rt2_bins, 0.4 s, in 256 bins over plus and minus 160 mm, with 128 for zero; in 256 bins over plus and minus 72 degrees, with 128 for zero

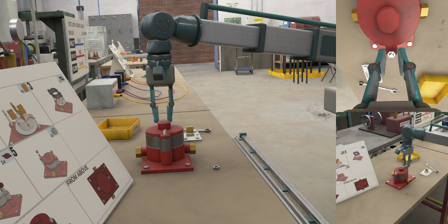R 790 300 101, 0 0 -100, 100 -5 0, 21. Base. Camera 829 1253 302, -5 -98 -20, -100 7 -5

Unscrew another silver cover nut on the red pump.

0 128 128 128 128 128 101 235 128 128 128
